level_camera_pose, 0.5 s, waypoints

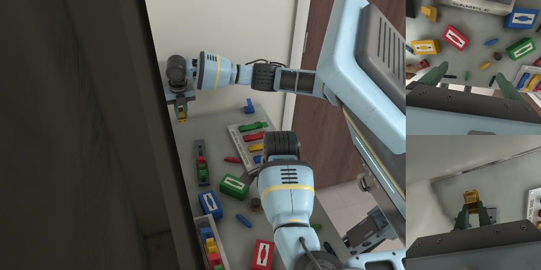R -136 917 1053, -1 100 0, 98 1 21, 20. L 139 823 581, 0 100 0, -18 0 98, 110. Base. Camera 1012, -4 70 71, 100 6 0
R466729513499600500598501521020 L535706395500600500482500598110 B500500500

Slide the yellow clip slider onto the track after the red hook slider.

R481728493499600500600501509014
